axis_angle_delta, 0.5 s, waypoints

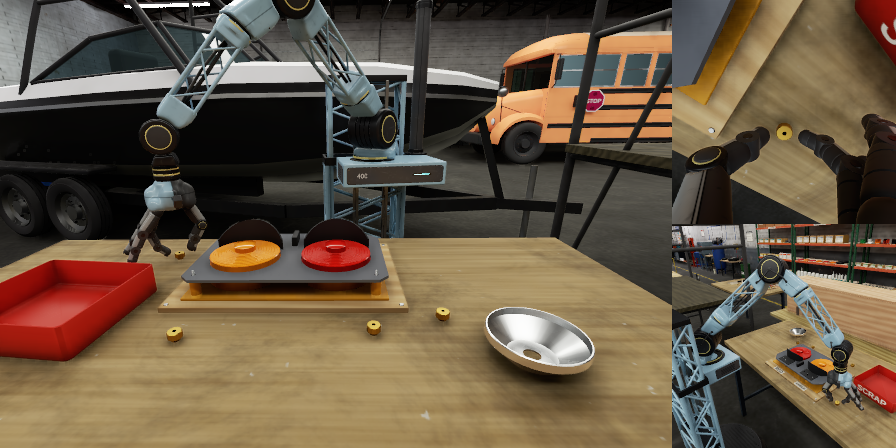R 407 -587 20, 0 0 -100, 44 -90 1, 38, tips 0 -31 175, 30 107 170, 0 30 177, -30 112 167. Base. Camera 1264 -262 341, -95 10 -31, 11 99 -1

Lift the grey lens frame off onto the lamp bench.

position: 2.9 12.0 10.2; rotation: -0.06 -0.03 1.00 22.1; gripper: 6.2; thumb: 0.0 -1.2 0.1; index: 0.0 1.7 -1.2; middle: 0.0 1.1 0.1; ring: 0.0 1.3 -1.0
base: 0.0 0.0 0.0
